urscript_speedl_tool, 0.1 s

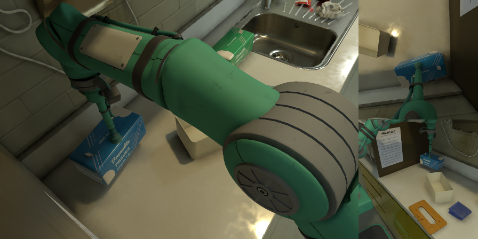R -197 542 379, 0 100 0, -61 0 -79, 0. Camera 1541, -5 78 63, 100 6 0

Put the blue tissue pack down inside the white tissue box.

speedl(in_tool([-0.001, 0.001, -0.076, 0.00, 0.00, 0.00]), a=5)
rq_move(255)
